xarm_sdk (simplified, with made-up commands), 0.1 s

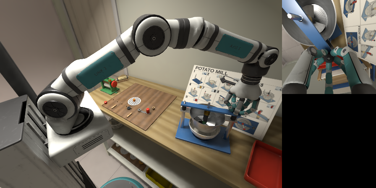R 684 -334 1221, 0 0 -100, 53 -85 0, 23, tips 0 -19 146, 19 -6 145, 12 16 146, -12 16 145, -20 -7 145. Base. Camera 96 -456 1650, 44 70 -56, 81 -58 -10
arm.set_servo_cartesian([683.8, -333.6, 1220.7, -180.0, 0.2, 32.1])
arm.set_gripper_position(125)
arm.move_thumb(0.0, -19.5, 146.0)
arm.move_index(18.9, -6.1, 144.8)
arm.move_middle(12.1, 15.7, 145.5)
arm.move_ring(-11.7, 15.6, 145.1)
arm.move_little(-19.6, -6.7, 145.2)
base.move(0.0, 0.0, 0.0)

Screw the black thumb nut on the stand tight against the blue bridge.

arm.set_servo_cartesian([684.2, -333.8, 1221.6, -180.0, 0.3, 6.1])
arm.set_gripper_position(46)
arm.move_thumb(0.0, -11.5, 142.0)
arm.move_index(10.3, -3.4, 140.5)
arm.move_middle(4.3, 6.9, 139.8)
arm.move_ring(-6.1, 7.9, 139.8)
arm.move_little(-10.6, -3.6, 140.5)
